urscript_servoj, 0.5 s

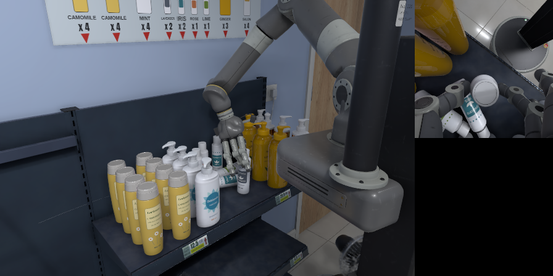R joints 16 52 35 102 -66 73 -116, 527 26 145, -25 -28 -93, -77 64 2, 41, tips 0 -34 175, 30 94 176, 0 31 178, -30 95 177. Torso joints 892. Base. Camera -368 568 601, 86 -38 -33, -41 -91 -3
servoj([0.2789, 0.9130, 0.6070, 1.7822, -1.1594, 1.2810, -2.0241])
rq_move(186)
set_thumb([0.000, -0.034, 0.175])
set_index([0.030, 0.094, 0.176])
set_middle([0.000, 0.031, 0.178])
set_ring([-0.030, 0.095, 0.177])
set_torso([0.892])
set_base([0.000, 0.000, 0.0000])

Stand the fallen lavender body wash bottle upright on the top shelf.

servoj([0.2792, 0.9139, 0.6061, 1.7850, -1.1609, 1.2778, -2.0231])
rq_move(158)
set_thumb([0.000, -0.042, 0.175])
set_index([0.030, 0.111, 0.168])
set_middle([0.000, 0.039, 0.178])
set_ring([-0.030, 0.111, 0.168])
set_base([0.000, 0.000, -0.0001])
